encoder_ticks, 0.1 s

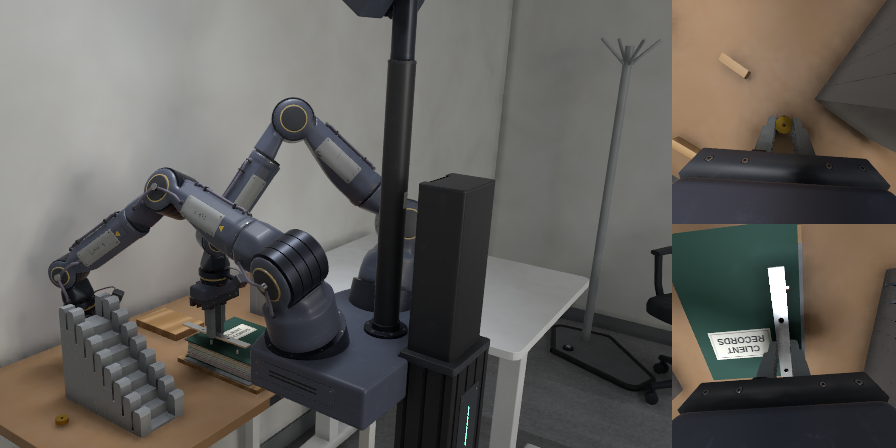R joints -42 61 -2 99 -23 36 60, 372 86 90, -1 0 -100, -2 100 0, 17. L joints -8 78 -47 58 35 66 5, 568 260 17, -21 -13 -97, -52 86 0, 22. Torso joints 577. Base. Camera -647 1079 746, 55 -79 -27, -81 -58 4
1574,2744,2021,3170,1790,2456,2725,17,1961,2941,1515,2705,2447,2800,2105,22,577,0,0,2048

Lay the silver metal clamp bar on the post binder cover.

1547,2743,2018,3194,1794,2438,2750,0,1961,2941,1515,2704,2447,2799,2104,0,576,0,0,2048
